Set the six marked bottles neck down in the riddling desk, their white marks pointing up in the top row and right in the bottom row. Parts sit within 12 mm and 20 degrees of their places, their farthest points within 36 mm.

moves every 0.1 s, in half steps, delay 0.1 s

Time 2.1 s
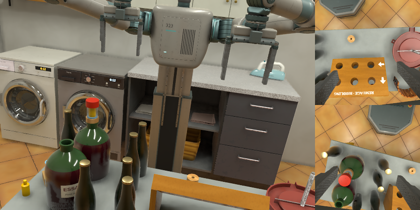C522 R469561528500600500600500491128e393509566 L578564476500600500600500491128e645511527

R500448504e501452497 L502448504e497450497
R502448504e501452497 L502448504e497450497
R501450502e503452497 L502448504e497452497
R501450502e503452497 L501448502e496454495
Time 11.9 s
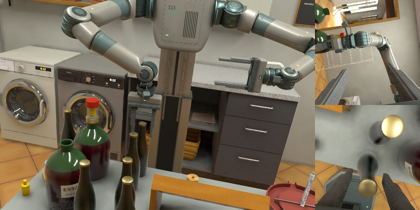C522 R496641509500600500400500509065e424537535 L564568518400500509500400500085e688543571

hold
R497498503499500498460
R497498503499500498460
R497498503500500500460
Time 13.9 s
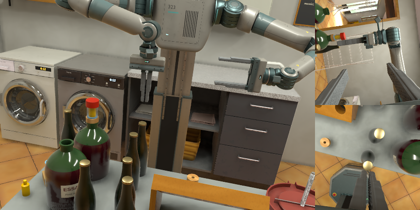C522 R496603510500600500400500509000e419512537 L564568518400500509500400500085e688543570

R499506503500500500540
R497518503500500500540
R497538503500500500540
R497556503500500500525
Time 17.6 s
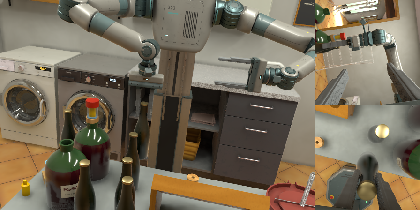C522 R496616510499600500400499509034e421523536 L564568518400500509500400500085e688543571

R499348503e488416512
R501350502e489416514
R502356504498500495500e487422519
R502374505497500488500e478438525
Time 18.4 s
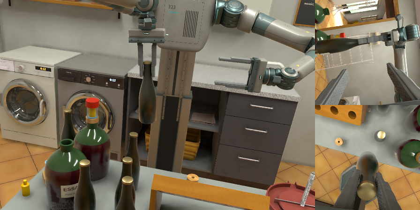C522 R497577510511599499401511509034e413501543 L564568518400500509500400500085e688543571

R509478516497500453500e425548558
R511482515496500451500e425556562
R508484514495500450500e429554567
R511482515495500450500
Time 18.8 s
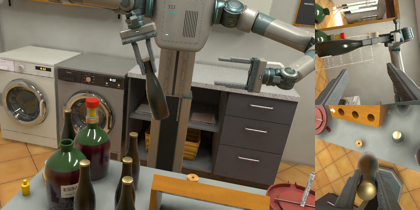C522 R499575512537593497408537509034e400508552 L564568518400500509500400500085e688543571

R510480513494500448500
R511480515494500448500
R511482515493500446500
R511482515495500445500
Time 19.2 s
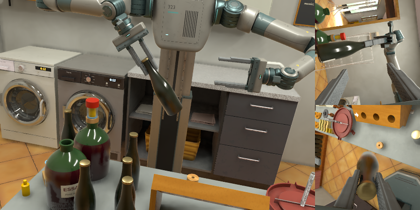C522 R501574514562578495422562507034e389517563 L564568518400500509500400500085e688543571

R511480515495500445500
R513478514495502445500
R513478514495502445500
R514480516495502445500
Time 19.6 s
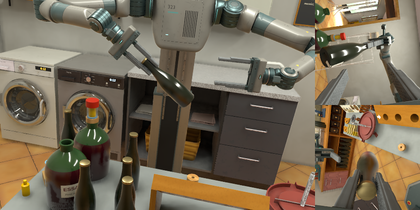C522 R504572516582557493443582505034e383529574 L564568518400500509500400500085e688543571

R514480518494500443500
R516480517494502443500
R517478519494502443500
R518478520495502445500
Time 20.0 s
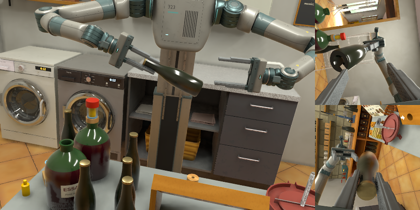C522 R506570518595532492469595503034e381542582 L564568518400500509500400500085e688543571

R518478520496502447500
R517480519497500453500
R514484516495500460500
R510484513497500469500
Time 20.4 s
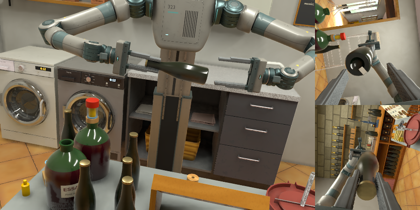C522 R508569521599508490492600501034e383557589 L564568518400500509500400500085e688543570

hold
R506486508498498481500
hold
R504486505
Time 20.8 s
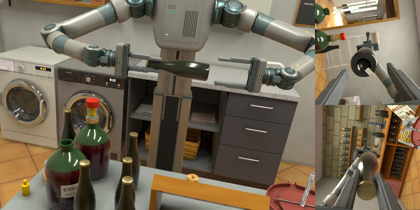C522 R509569522599502490498600500034e384562591 L564568518400500509500400500085e688543570

hold
hold
L497500503
L493504503499500503500
L484506503
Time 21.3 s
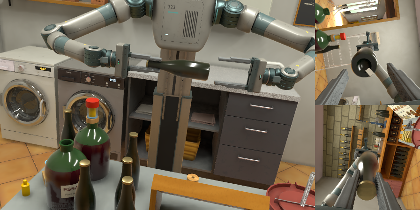C522 R509569522600502490498600500034e384562591 L564568517400500509500400500085e688543570

L471508504500502504500
L452506506
L436506509
L420500512501500502500
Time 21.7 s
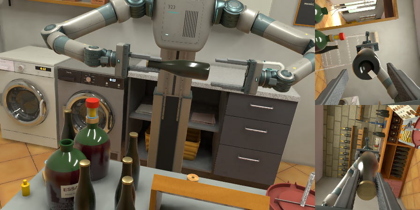C522 R509569522600502491498600500034e384562591 L560570517401498510502400500085e686546568

L412498513
L410496514
L414496512
L428496510
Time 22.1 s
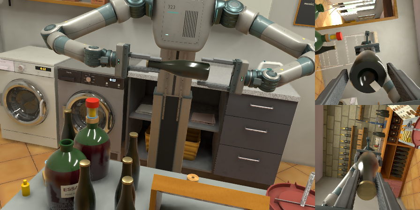C522 R509569522600502491498600500034e384562591 L545570519401497510503400500085e680552561

L445496509
L466496507
L481496506
hold
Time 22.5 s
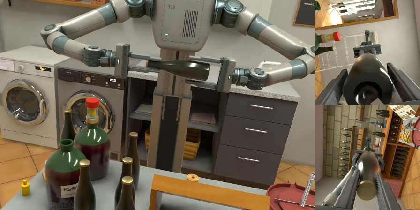C522 R509569522600502491498600500034e384562591 L535570520401497510503400500085e674555555

L498498505
hold
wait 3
L502498504
hold
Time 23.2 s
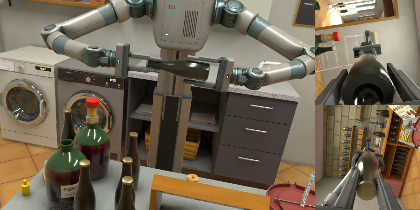C522 R509569522600502491498600500034e384562591 L534570520401497510503400500085e674555555

hold
L502498504498500501460
L502498504498500501460
L502498504500500500460
L502498504500500500490
L500498504499500498490
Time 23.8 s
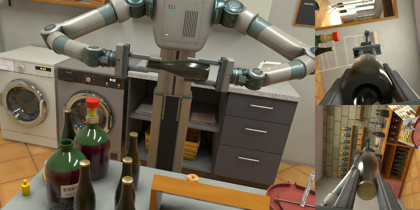C522 R509569522600502491498600500034e384562591 L534569520401497510503400500068e674556555

L500498504499500498490
hold
hold
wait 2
R504490505500500485531
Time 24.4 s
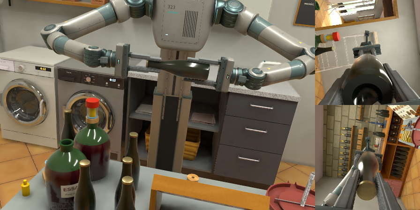C522 R509569522600502491498600500034e384562591 L534569520401497510503400500069e674555555

hold
hold
hold
R494500505 L500486504
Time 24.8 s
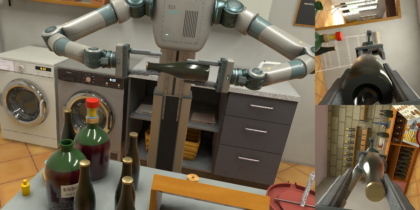C522 R510567522600497491503600500065e385565591 L534571520400499510501400500069e674554555

R485500505
R466502507498500501500
R447502508
R431508507500500504500 L503494501501498502500
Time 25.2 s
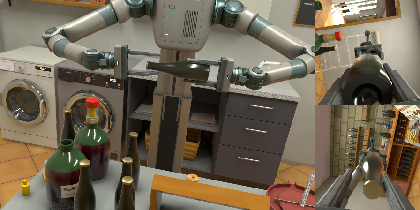C522 R507568522599495491505600500065e385565593 L534570520400499510501400500069e674554555

R425514503500500511500 L505500498500496500500
R434524494502498519500 L513510490501490493500
R450532485501498528500 L522520481501484487500
R472542477503500536500 L532530473502478479500
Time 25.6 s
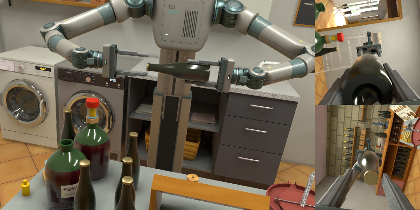C522 R495570522600501491499600500065e380560599 L535572519400502508498400500069e675553555

R489548470504500544500 L541540464502472475500
R500550465504500549500 L546546460503470472500
R501552462505500550500 L548550456502468471500
R501552462503500551500 L549548458502468471500
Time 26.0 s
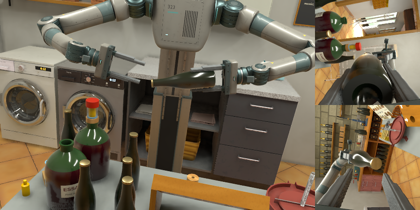C522 R492578517597524492476597502065e379552593 L541580513402518492482402497069e680545557

R499552463503500551500e518450426 L550548456501466469500
R498550461503500551500 L549544458501466469500
R498550461505502550500 L550544456501468469500
R496550462503502551500 L551542457500468471500
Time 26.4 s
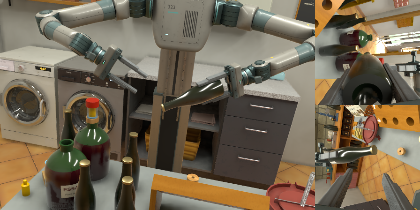C522 R492588510586551493449586504065e382544582 L549591505412538473463408489069e680529554

R497550464503500551500 L555544456500468471500
R496548462503500551500 L555544456500466471500e472456467
R494546463503500551500 L557544455500466470500e473472468
R494544461503502551500 L556544458500466470500e474494472
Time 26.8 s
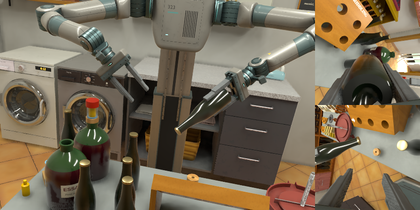C522 R492597503567574495426567506065e388538568 L559601497428555457449417478069e675515546

R494544461503502551500 L556542459500468470500e473510475
R494544461505500550500 L556544459500468470500e477528477
R493542464505500550500 L556542459497468469500e479540477
R493542464504500549500e558484443 L554542458497468469500e478552479
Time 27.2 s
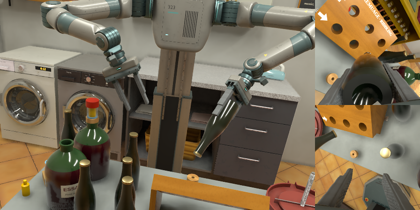C522 R491605495542591497410542508065e398533554 L569611490452569446439429465069e669515541

R493544466502500549500e592482422 L551540462496468471500e476558480
R492546468503500545500e593488428 L545538463498472475500e474556481
R494548472503500540500 L535532467497476479500
R493550479502500530500 L526522471496484486500
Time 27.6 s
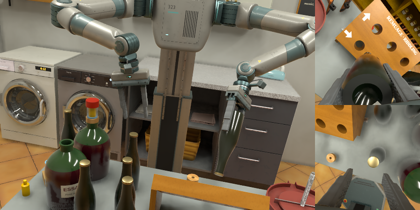C522 R490613489515599499402515509065e413529541 L579620482477576439434442453069e665523536

R494546487500500520500 L513512479496490491500
R496538495499500512500 L504504489
R496524502
R497512503
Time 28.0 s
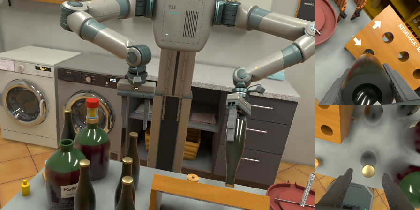C522 R489621485501600500400501509065e422531535 L583626477488577437434447447069e661527533

hold
hold
hold
R498502505 L496490502496498500500
R498508505 L496492500
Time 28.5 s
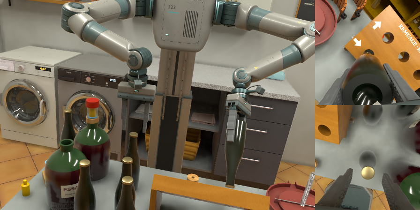C522 R489623485500600500400500509065e423532535 L583626477488577437434447448069e661527533

R498518505 L493496494
R497528503 L493502490
R497536503 L492512482496500502500
R497540503 L492524473
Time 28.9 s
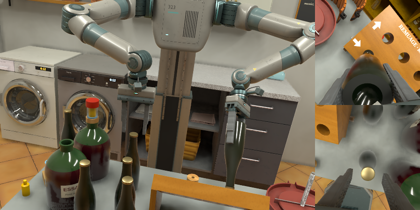C522 R489626485500600500400500509065e423534535 L582627476488577437434446447069e659529532

R499538503 L490534467495498502500
R499536503 L490540463494498501500
R499532503 L488542464
R498530505 L491542465494500501500
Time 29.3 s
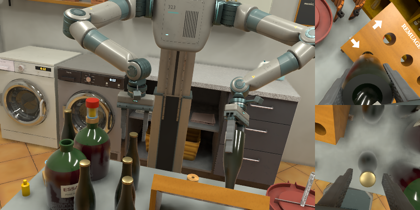C522 R489633485500600500400500509065e425538535 L580634470488576436435445448069e656534530

R498528505 L491534469e469526485
R498524505 L493526475e473524488
R500520504 L494514483496500500500
R498516505 L496506491
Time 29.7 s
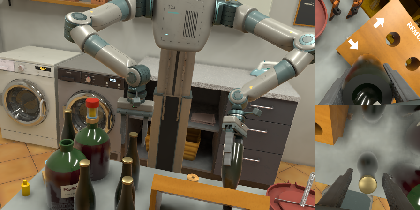C522 R489639485500600500400500509065e426541535 L579643463488575435435444448069e651539528

L497496497
R497504503 L496492502
hold
hold
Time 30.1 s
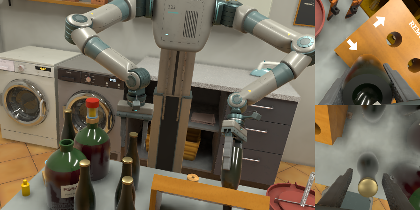C522 R489641485500600500400500509065e426543536 L579645461488574434435444449069e649541528

hold
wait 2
R498494505
hold
hold
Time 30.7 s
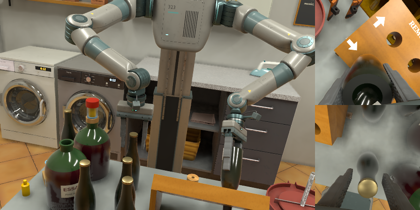C522 R489641485500600500400500509065e426543536 L579645461488574434435444449069e649541528

hold
L497496503500500500500
hold
hold
hold
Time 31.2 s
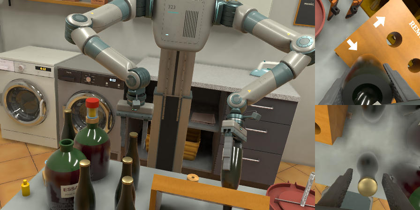C522 R489641485500600500400500509065e426543536 L579645461488574434435444448069e649541527

L498498501
hold
R499498503
hold
R499498503500500500460 L498498501500500500516
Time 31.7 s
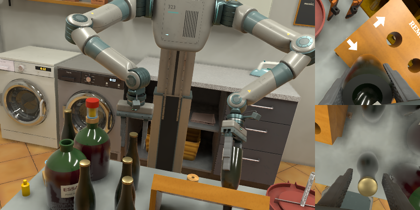C522 R489641485500600500400500509065e426543536 L579645461488574434435444448069e649541527

R499498503500500500460
R499498503500500500460
R498498501500500500466
hold
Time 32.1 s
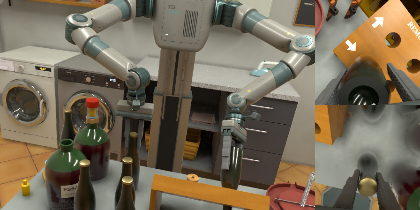C522 R489641485500600500400500509034e426543536 L578645460488574434435444449085e648541527

R498492501 L502492510
R498482501 L503480516498500501500
R498458501 L504464529
R499430503 L506452543
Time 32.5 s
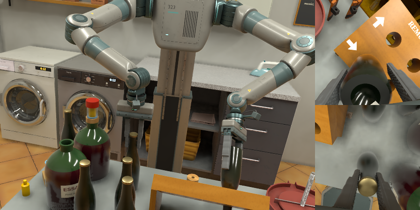C522 R489641485500600500400500509034e426543536 L579644461488574434435444449085e649541528

R503394503 L511436559498502501500
R502362505 L512422571
R502348504 L510416577499502503500e546456525
R503342501 L505418575498504505500e545456526
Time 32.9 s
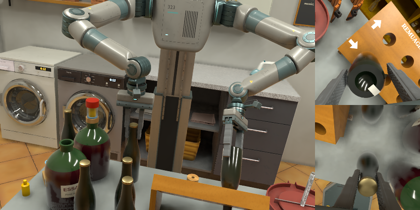C522 R488628485500600501400500509034e424536535 L580635469488574433435443450085e656536531

R501346502 L498428564498508510500e547464532
R500348500 L490438555498512514500
R501350502499500498500 L482446543496518521500
R502352504498500496500e492428506 L475454537496520526500
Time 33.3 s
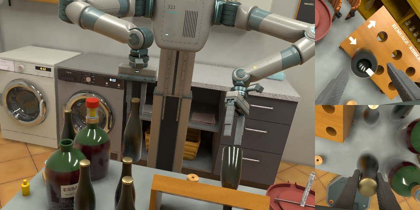C522 R489603485500600501400500509034e421522535 L580622481481572433436440453085e665530537

R504366509499500492500e487438510 L473458534495524528500
R507386515496500486500e479452516 L473460532495526528500
R509416525496500476500e463478525 L474458531494526527500
R512444532496500467500e445500538 L476456530494526527500
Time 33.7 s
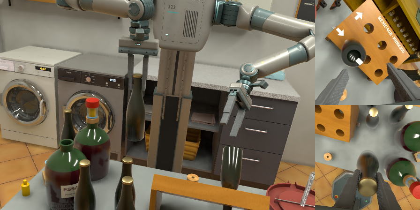C522 R489581486504600500400504509034e418511537 L576615486462566435441429462085e674529546

R513464538495500460500 L476456530494526527500
R515478544496500456500 L479454531494528527500
R518482545494502452500 L481454530494528527500
R519484546495500450500 L484454533494528525500
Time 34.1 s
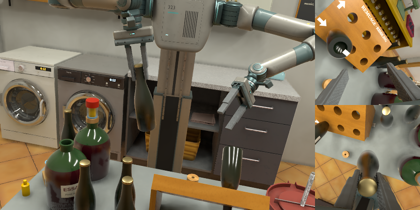C522 R492575492525597498403525509034e407513545 L572608491443557441448419473085e682529556

R518484545497500449500 L486452533495530524500
R517484543497500449500 L487450534495530524500
R519484542495500450500 L488450532495530524500
R521484541494500448500 L487452534495530524500
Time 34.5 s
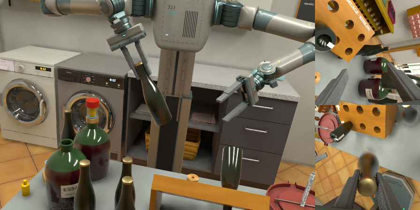C522 R495575499551586496415551508034e395523556 L570600496426546450456412484085e687531565

R521482541494500448500 L491450535495530524500
R521482541495500445500 L492448536497530523500
R521480541495500445500 L492448536497530523500
R521480541495500445500 L490446537497530523500
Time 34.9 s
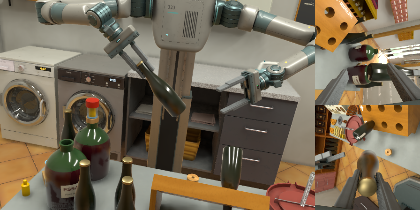C522 R499573505573568494432573506034e387533568 L568592501413534464467406493085e690536572

R522480540495500445500 L490446537498530525500
R522480540495502445500 L492444536500530524500
R525480541493502446500 L493444538500530524500
R525478541495500445500 L493444538501530522500
